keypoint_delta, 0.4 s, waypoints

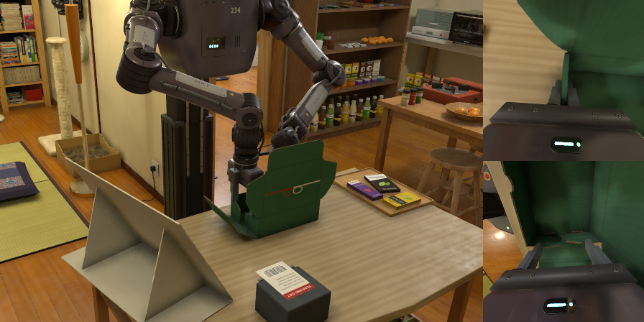R 29 658 1212, 0 100 0, 55 0 -83, 86. L 222 705 1306, 34 78 -53, -84 0 -54, 9. Base. Camera 1494, 1 40 92, 100 -3 0

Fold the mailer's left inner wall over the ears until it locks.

R498506501498501503503501495 L500523500505501505497501501 B500500500
